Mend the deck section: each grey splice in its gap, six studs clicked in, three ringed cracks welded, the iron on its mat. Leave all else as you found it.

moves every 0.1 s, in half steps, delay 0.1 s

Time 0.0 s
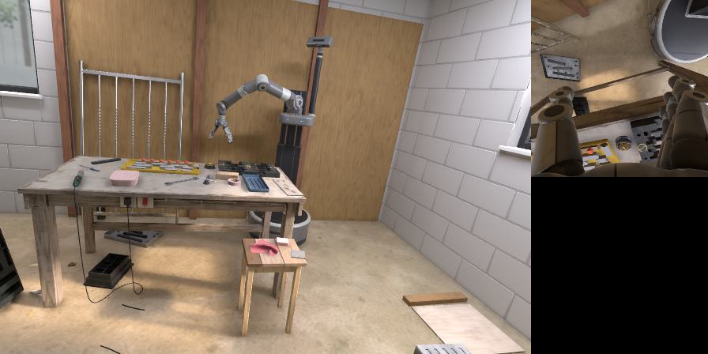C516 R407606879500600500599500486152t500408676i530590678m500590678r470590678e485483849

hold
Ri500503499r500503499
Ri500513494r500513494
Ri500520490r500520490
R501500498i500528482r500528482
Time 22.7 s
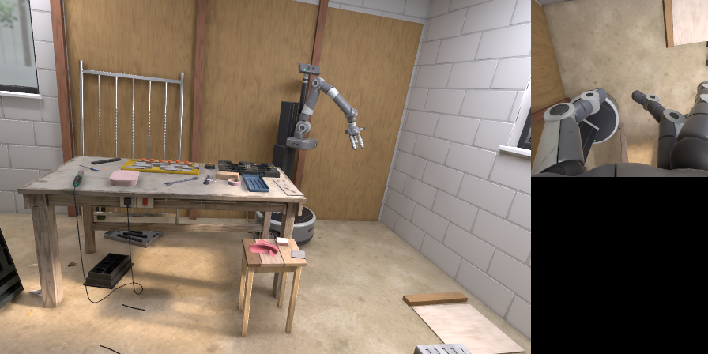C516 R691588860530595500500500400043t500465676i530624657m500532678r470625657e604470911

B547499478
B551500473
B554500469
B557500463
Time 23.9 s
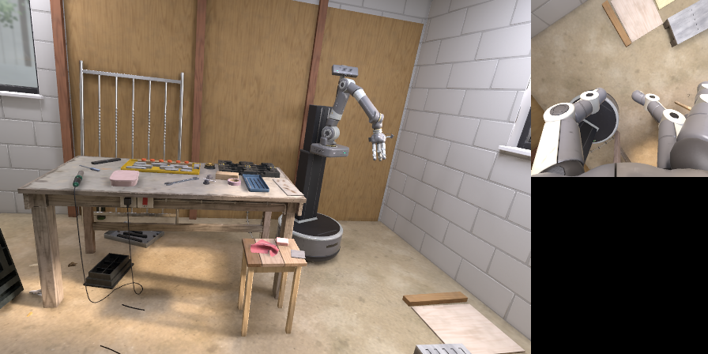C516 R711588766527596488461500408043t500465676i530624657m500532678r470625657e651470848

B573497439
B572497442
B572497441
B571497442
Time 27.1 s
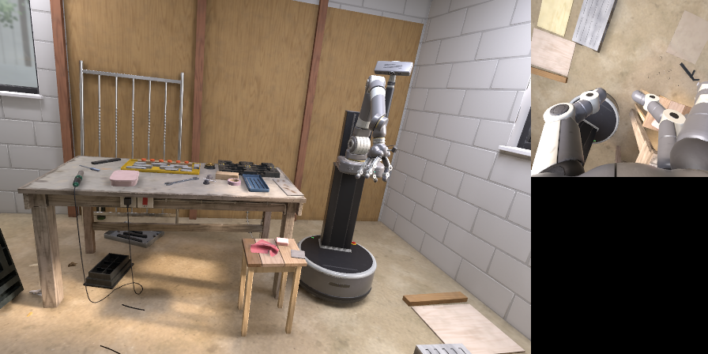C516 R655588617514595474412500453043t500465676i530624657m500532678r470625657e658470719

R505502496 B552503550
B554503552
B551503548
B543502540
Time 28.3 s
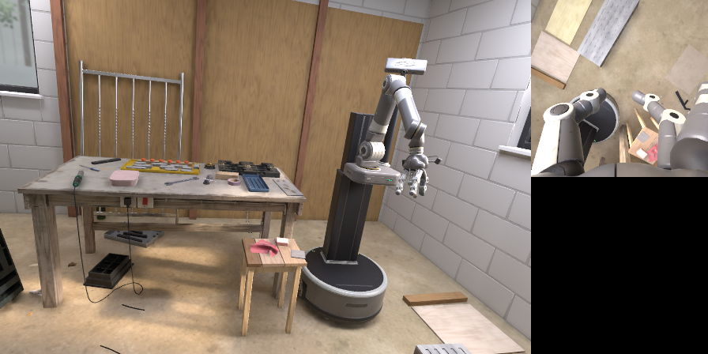C516 R681589569518595477421500438043t500465676i530624657m500532678r470625657e667470672

R498500499 B559499470
B558499473
B553499475
B545499478
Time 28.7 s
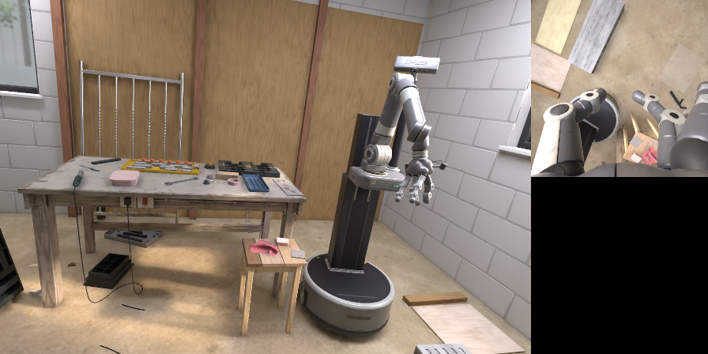C516 R671589542516596475416500445043t500465676i530624657m500532678r470625657e666470647

B535500484
R502498501 B522500491
hold
hold
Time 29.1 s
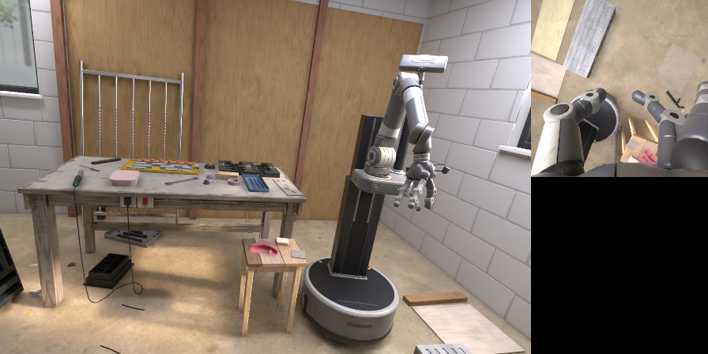C516 R665589529515596475414500449043t500465676i530624657m500532678r470625657e664471631

hold
hold
hold
hold
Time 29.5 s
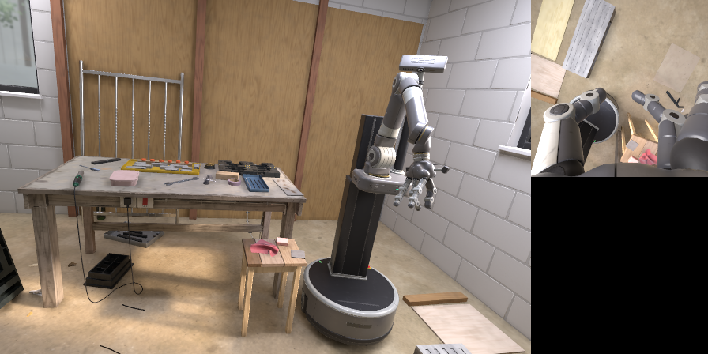C516 R665589529515596475414500449043t500465676i530624657m500532678r470625657e664470631

hold
hold
hold
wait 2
B501500499
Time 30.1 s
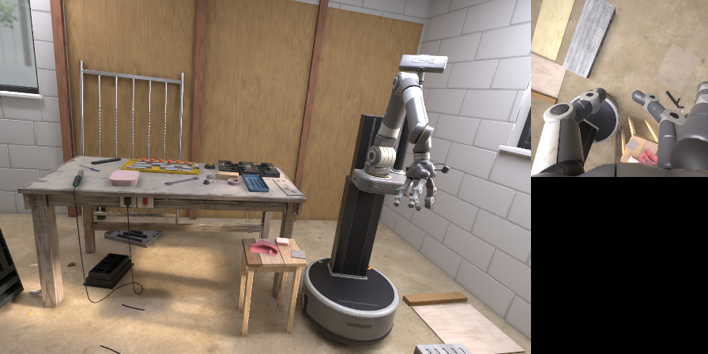C516 R665588529515596475414500449043t500465676i530624657m500532678r470625657e664470631

B505500498
B510500497
B515500496
B520500494
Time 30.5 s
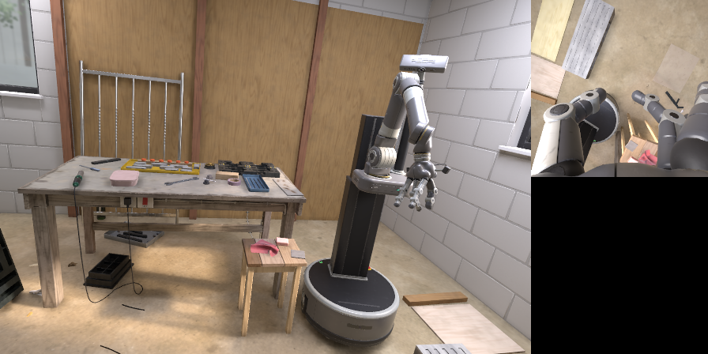C516 R665588527515596475414500449043t500465676i530624657m500532678r470625657e664470629

B525500492
B529500491
B534500489
B539499488
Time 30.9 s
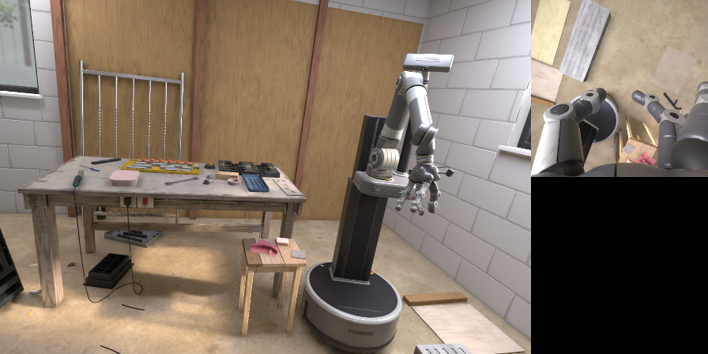C516 R661588515515596474413500451043t500465676i530624657m500532678r470625657e663470618

B543499488
B547499489
B551499488
B554499487
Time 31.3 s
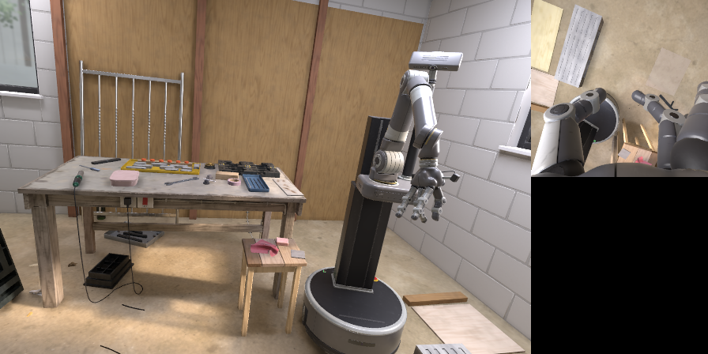C516 R654588495514596474411500454043t500465676i530624657m500532678r470625657e660470599

B557499486
B561499485
B564499484
B566499483
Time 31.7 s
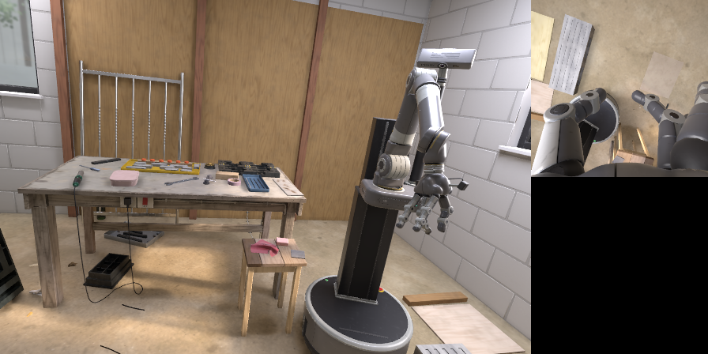C516 R645588470512596473409500458043t500465676i530624657m500532678r470625657e656470574

B568499482
B570499482
B571499482
B572499481
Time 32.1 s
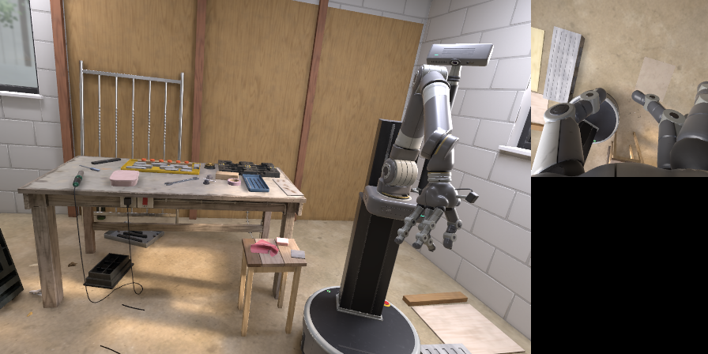C516 R633588441511596473407500463043t500465676i530624657m500532678r470625657e649470545

B573498481
R498500499 B573498481
R500500500 B574499482
B573499483
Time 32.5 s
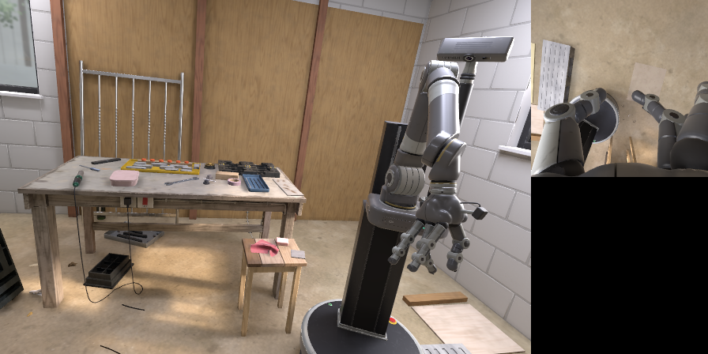C516 R617588411509596472405500469043t500465676i530624657m500532678r470625657e640470513

B573499481
B572498481
B570498481
B568499484
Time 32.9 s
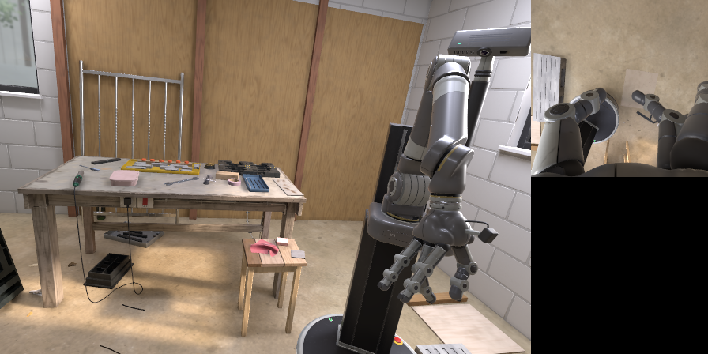C516 R600588382507596471403500475043t500465676i530624657m500532678r470625657e629470483

B566499485
B564499483
B561499484
B558499486
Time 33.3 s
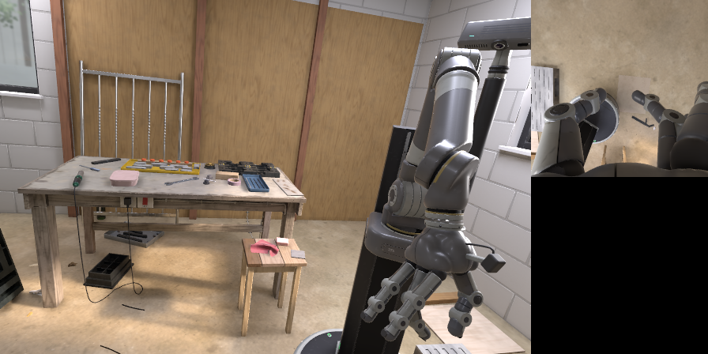C516 R584589356506596471402500480043t500465676i530624657m500532678r470625657e617470456

B554499486
B551499486
B548499488
B544499490
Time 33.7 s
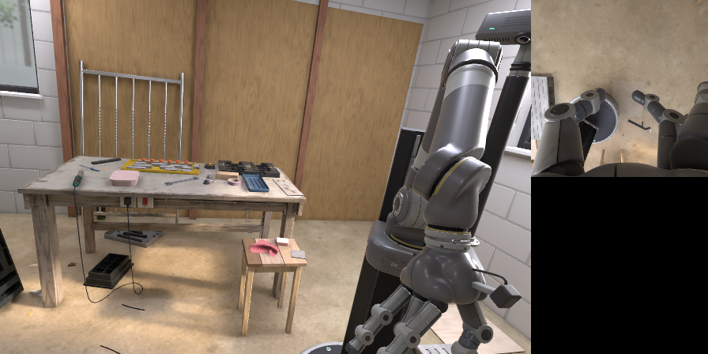C516 R571589335504596471401499484043t500465676i530624657m500532678r470625657e607471433

B539499491
B534499493
B530500494
B526500497
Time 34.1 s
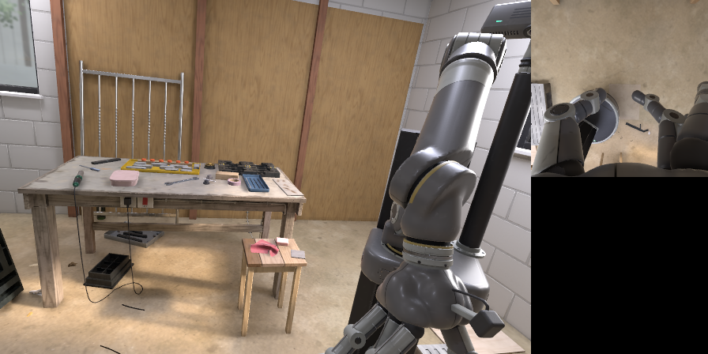C516 R558588324504595471401500487043t500465676i530624657m500532678r470625657e598471418

B521500496
B515500495
B510500496
hold
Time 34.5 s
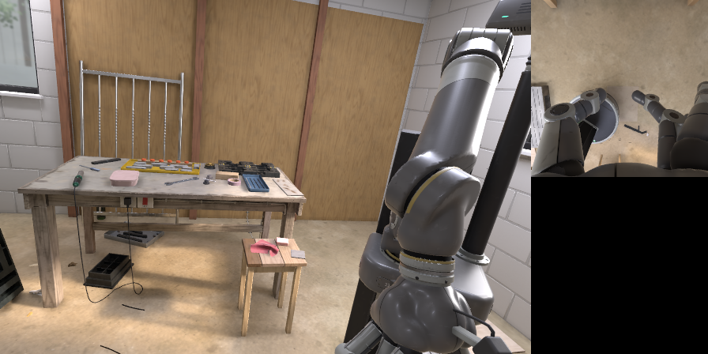C516 R554588316504596471401500488043t500465676i530624657m500532678r470625657e593471409

B501500497
B503500495
B507500492
B510500490
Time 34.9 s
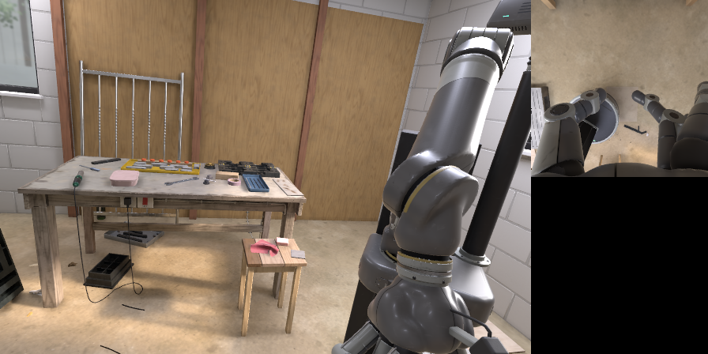C516 R552588315503595470401500489043t500465676i530624657m500532678r470625657e592471408

B513500487
B517499484
B520499482
B524499480
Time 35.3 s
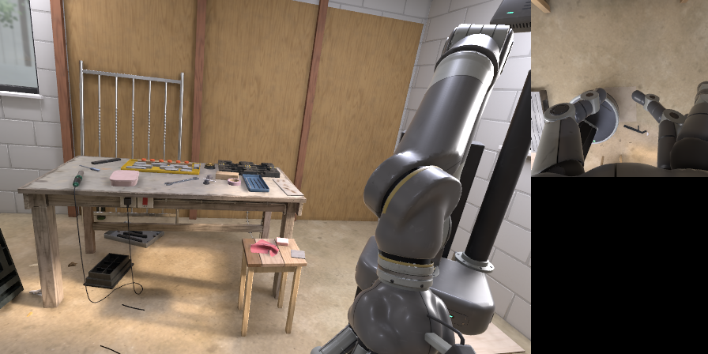C516 R543588312502595470400500494043t500465676i530624657m500532678r470625657e588471403

B527499477
R495504501 B530499474
B533499472
B537499468
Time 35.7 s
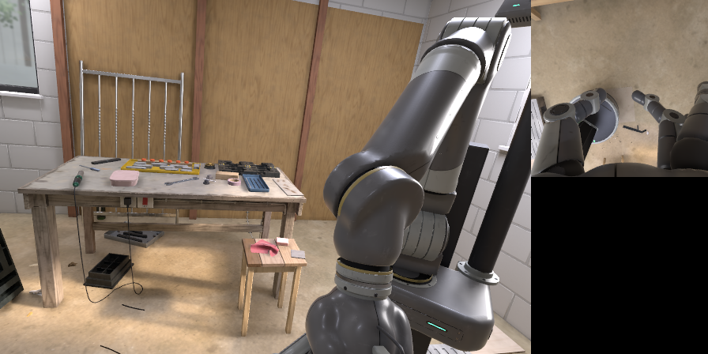C516 R528588306499596470400500501043t500465676i530624657m500532678r470625657e580471395

B540499464
B542498461
R493512481 B545498457
B548498458
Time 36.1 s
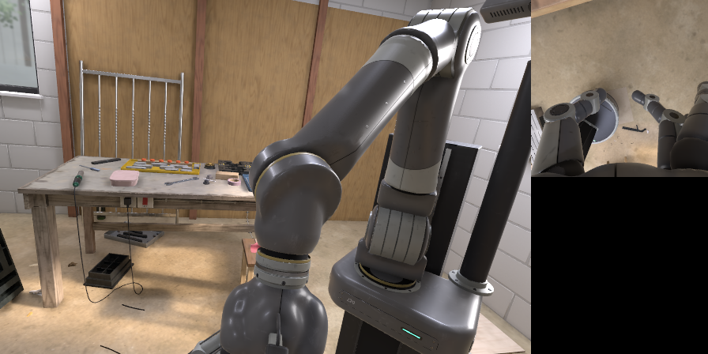C516 R502587305496595469401500514043t500465676i530624657m500532678r470625657e566471381

B551498456
B553498452
B555497449
B556497447
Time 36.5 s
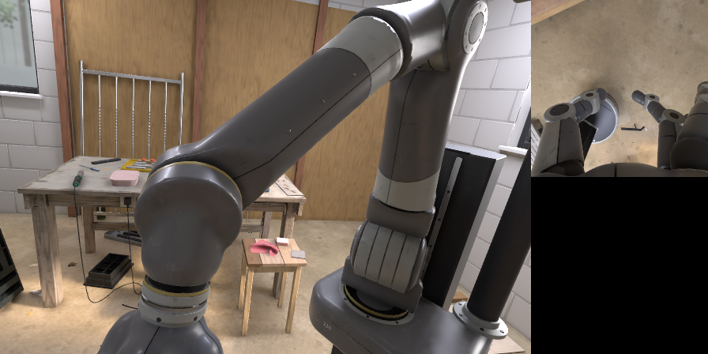C516 R474588295491596472404499527043t500465676i530624657m500532678r470625657e547471369

B559497447
R502508485 B561497445
B563496442
B565496440
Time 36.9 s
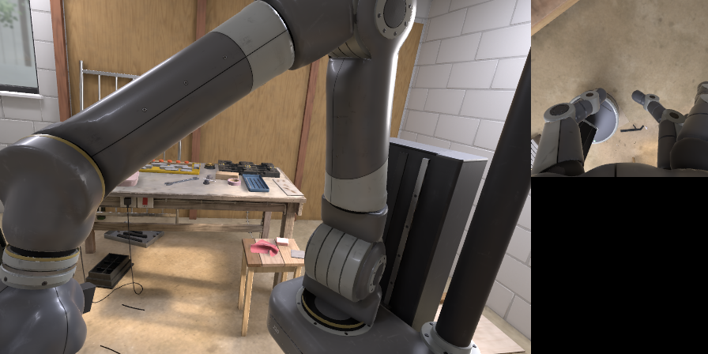C516 R437588300487595473410500543043t500465676i530624657m500532678r470625657e523471357

B568496441
B569496438
B570496437
B572495435
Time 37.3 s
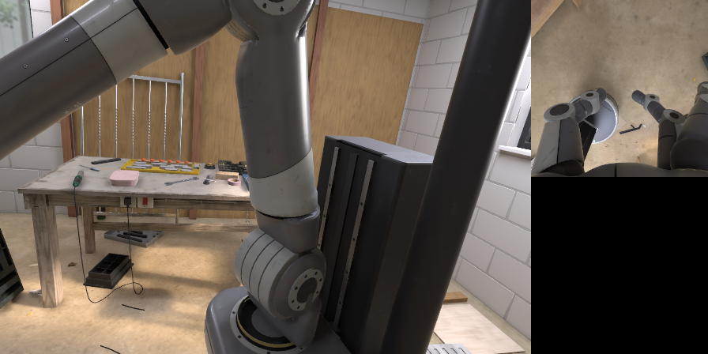C516 R394589311483596476420501560043t500465676i530624657m500532678r470625657e494470350

B571495434
R519494488 B571495436
B573495434
B574495434
